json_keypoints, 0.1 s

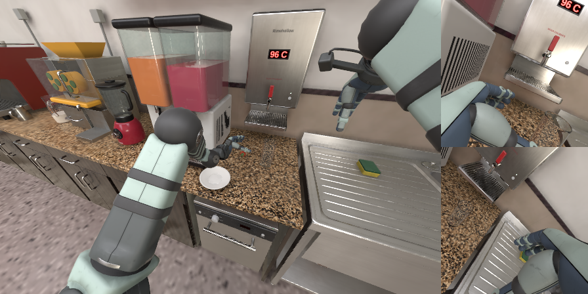R 557 -31 395, 0 0 -100, 100 0 0, 81, tips 13 -10 103, 18 89 104, 3 90 105, -11 90 102. L 667 233 168, 65 -72 -22, -75 -65 -8, 81, tips 13 10 103, 18 -89 104, 3 -90 105, -11 -90 102. Camera 130 47 543, 70 42 -58, 51 -86 0
{"right": {"points": [556.9, -30.5, 515.3, 506.4, -30.8, 395.4, 607.0, -30.8, 395.2], "thumb": [12.5, -10.3, 103.3], "index": [17.8, 89.0, 104.3], "middle": [3.3, 89.6, 105.3], "ring": [-10.6, 89.9, 102.2]}, "left": {"points": [589.0, 320.2, 195.0, 629.6, 200.5, 164.2, 705.3, 266.2, 172.7], "thumb": [12.6, 10.3, 103.3], "index": [17.7, -89.0, 104.3], "middle": [3.3, -89.5, 105.3], "ring": [-10.6, -90.1, 102.1]}}

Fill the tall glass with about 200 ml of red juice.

{"right": {"points": [557.1, -30.5, 515.1, 506.7, -30.6, 395.1, 607.3, -30.7, 395.0]}, "left": {"points": [614.2, 296.7, 160.8, 663.5, 177.0, 147.8, 734.6, 248.0, 152.4]}}
